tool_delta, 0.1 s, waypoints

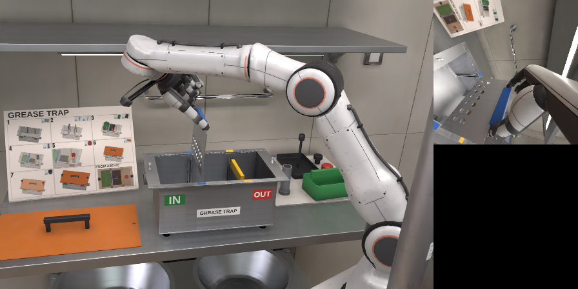R -31 415 1215, 68 71 15, -22 1 98, 79, tips 22 -2 177, 21 133 178, 9 64 89, -15 61 79, -31 60 72. Base. Camera 761, 2 38 92, 100 -5 0

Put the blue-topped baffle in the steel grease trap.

R512509491499501500484t499523501i501476501m500500500r500500500l501499500 B500500500
